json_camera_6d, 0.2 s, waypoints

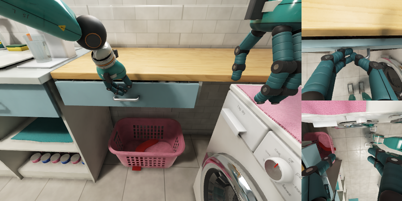R 190 -34 244, 0 86 51, -5 51 -86, 80, tips 0 -49 145, 12 47 147, -12 48 147. L -108 -39 497, 13 49 86, 99 1 -16, 0, tips 0 4 145, 12 -5 146, -12 -4 146. Base. Head 0 33. Camera 1064, 0 -84 -54
{"right": {"position": [0.190, -0.034, 0.244], "rotation": [0.999, 0.025, -0.038, -0.045, 0.505, -0.862], "gripper": 0.080, "thumb": [0.000, -0.049, 0.145], "index": [0.012, 0.047, 0.147], "middle": [-0.012, 0.048, 0.147]}, "left": {"position": [-0.108, -0.039, 0.497], "rotation": [0.083, -0.869, 0.487, 0.988, 0.007, -0.156], "gripper": 0.000, "thumb": [0.000, 0.004, 0.145], "index": [0.012, -0.005, 0.146], "middle": [-0.012, -0.004, 0.146]}, "base": [0.000, 0.000, 0.000], "head": [0.000, 0.576]}

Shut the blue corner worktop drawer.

{"right": {"position": [0.189, -0.035, 0.244], "rotation": [0.999, 0.027, -0.036, -0.045, 0.491, -0.870], "gripper": 0.080, "thumb": [0.000, -0.049, 0.145], "index": [0.012, 0.047, 0.147], "middle": [-0.012, 0.048, 0.147]}, "left": {"position": [-0.108, -0.045, 0.502], "rotation": [0.083, -0.870, 0.485, 0.987, 0.006, -0.158], "gripper": 0.001, "thumb": [0.000, 0.003, 0.144], "index": [0.012, -0.005, 0.146], "middle": [-0.012, -0.001, 0.145]}, "base": [0.000, 0.000, 0.000], "head": [0.007, 0.577]}
